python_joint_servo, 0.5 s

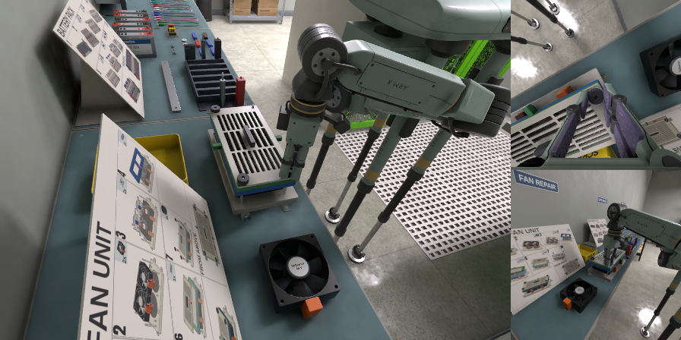R joints -103 111 66 113 61 103 -168, 522 257 114, 0 0 -100, 48 88 0, 23. Torso joints 566. Base. Camera 768 625 513, -29 -65 -70, -94 31 9
arm.servo_j([-1.802, 1.929, 1.150, 1.967, 1.065, 1.790, -2.941])
arm.gripper.move(0.023)
torso.move(0.566)
base.move(0.000, 0.000, 0.000)

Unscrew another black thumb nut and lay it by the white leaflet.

arm.servo_j([-1.778, 1.881, 1.116, 1.968, 1.096, 1.837, -2.206])
arm.gripper.move(0.039)
